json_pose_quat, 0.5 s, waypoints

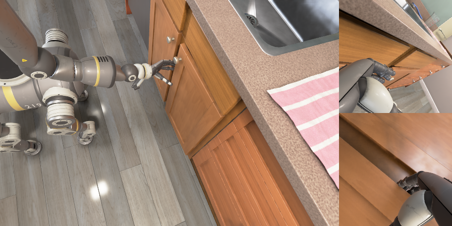R 660 -145 560, 85 -49 -21, 46 87 -16, 81, tips 13 -10 103, 18 94 102, 4 95 104, -10 93 101, -23 85 87. L 537 88 853, -29 -95 -14, -92 23 32, 81, tips 13 10 103, 18 -89 104, 3 -89 105, -11 -90 102, -24 -88 86. Camera 426 -619 1299, 21 37 -91, 96 -25 12
{"right": {"position": [0.660, -0.145, 0.560], "rotation": [0.592, 0.140, 0.765, -0.211], "gripper": 0.081, "thumb": [0.013, -0.010, 0.103], "index": [0.018, 0.094, 0.102], "middle": [0.004, 0.095, 0.104], "ring": [-0.010, 0.093, 0.101], "little": [-0.023, 0.085, 0.087]}, "left": {"position": [0.537, 0.088, 0.853], "rotation": [0.585, 0.542, -0.524, 0.299], "gripper": 0.081, "thumb": [0.013, 0.010, 0.103], "index": [0.018, -0.089, 0.104], "middle": [0.003, -0.089, 0.105], "ring": [-0.011, -0.090, 0.102], "little": [-0.024, -0.088, 0.086]}}

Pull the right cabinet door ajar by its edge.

{"right": {"position": [0.629, -0.168, 0.560], "rotation": [0.586, 0.161, 0.758, -0.235], "gripper": 0.059, "index": [0.017, 0.062, 0.109], "middle": [0.003, 0.061, 0.105], "ring": [-0.010, 0.067, 0.105], "little": [-0.023, 0.088, 0.085]}, "left": {"position": [0.537, 0.086, 0.853], "rotation": [0.584, 0.543, -0.524, 0.299]}}
